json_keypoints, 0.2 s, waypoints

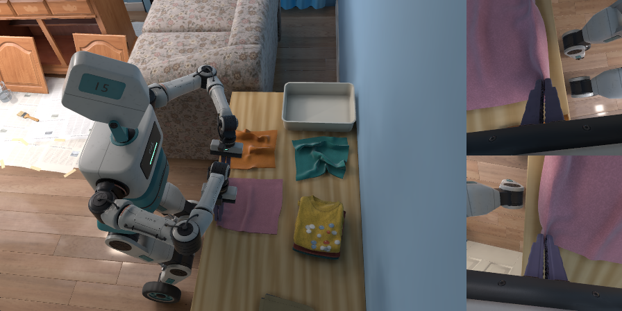R 364 -92 42, -13 -21 -97, 99 0 -13, 4. L 361 100 44, -12 -38 -92, -99 1 13, 4. Base. Camera 697 -845 1493, -17 58 -79, 98 14 -11
{"right": {"points": [379.5, -66.3, 158.6, 351.9, -91.6, 44.0, 375.7, -91.6, 40.8]}, "left": {"points": [376.1, 144.9, 154.6, 349.3, 99.6, 46.1, 373.2, 99.4, 42.9]}, "base": [0.0, 0.0, 0.000]}

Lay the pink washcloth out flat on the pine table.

{"right": {"points": [379.6, -65.9, 158.3, 352.7, -91.4, 43.7, 374.2, -91.4, 40.7]}, "left": {"points": [375.2, 144.6, 154.5, 349.0, 99.2, 46.0, 370.9, 99.0, 43.0]}, "base": [0.1, 0.1, 0.000]}
